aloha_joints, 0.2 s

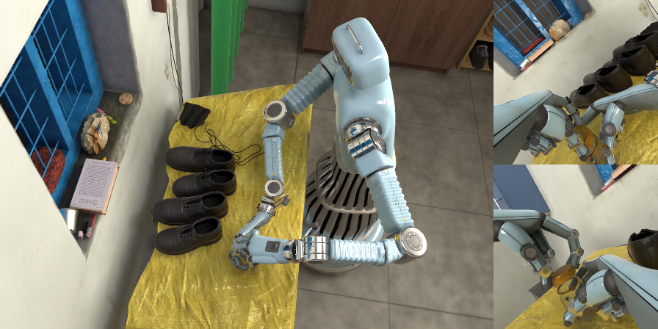R joints 83 -12 -79 64 -15 -27 151, 420 493 767, -42 83 -38, 88 47 6, 44, tips 16 62 128, 26 121 128, 7 123 128, -10 65 58, -22 62 51. L joints -30 67 58 110 99 -59 -21, 424 495 829, 0 0 -100, -98 21 0, 38, tips 17 -62 127, 26 -116 128, 6 -116 128, -10 -65 57, -22 -62 51. Torso joints 197. Camera 518 1062 2195, -4 -55 -84, -100 -4 7
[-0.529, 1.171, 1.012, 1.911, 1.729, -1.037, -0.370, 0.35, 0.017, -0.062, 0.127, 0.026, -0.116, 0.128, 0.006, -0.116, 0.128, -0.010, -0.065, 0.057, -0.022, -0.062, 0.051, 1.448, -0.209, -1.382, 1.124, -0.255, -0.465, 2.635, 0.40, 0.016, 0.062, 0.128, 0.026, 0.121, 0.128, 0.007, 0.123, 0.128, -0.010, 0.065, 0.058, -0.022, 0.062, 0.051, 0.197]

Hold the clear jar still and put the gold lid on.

[-0.585, 1.154, 1.015, 2.016, 1.556, -0.961, -0.110, 0.21, 0.018, -0.078, 0.125, 0.025, -0.103, 0.126, 0.006, -0.104, 0.125, -0.010, -0.065, 0.058, -0.021, -0.062, 0.051, 1.445, -0.210, -1.381, 1.119, -0.258, -0.460, 2.636, 0.27, 0.017, 0.079, 0.125, 0.024, 0.105, 0.125, 0.007, 0.105, 0.124, -0.011, 0.065, 0.057, -0.021, 0.062, 0.050, 0.198]
